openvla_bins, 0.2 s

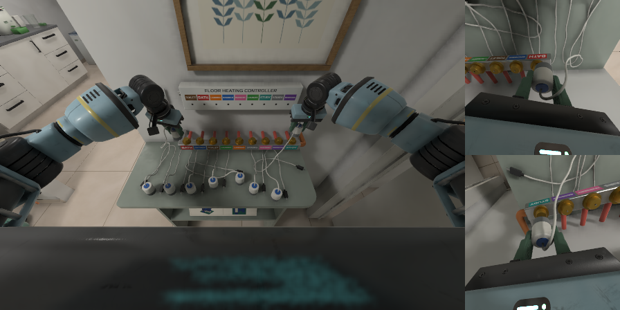R 273 -112 653, 0 42 91, -100 0 0, 36. L -230 -94 631, 7 42 90, -96 -23 18, 36. Base. Head 0 51. Camera 605, 0 -63 -77

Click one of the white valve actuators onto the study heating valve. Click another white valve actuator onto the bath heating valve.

128 128 128 128 128 128 61 140 117 135 127 104 96 61 128 128 128 128 128
